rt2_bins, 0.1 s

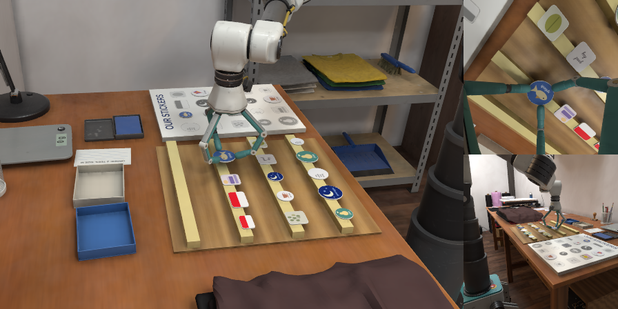R 530 -154 13, 0 0 -100, -20 98 0, 44, tips 0 -27 166, 25 15 167, -24 14 167. Base. Camera 820 834 636, -26 -83 -50, -96 27 6

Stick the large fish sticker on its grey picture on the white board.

0 124 115 130 128 128 128 213 128 128 128 128 128 128 128 128 128 128 128 128
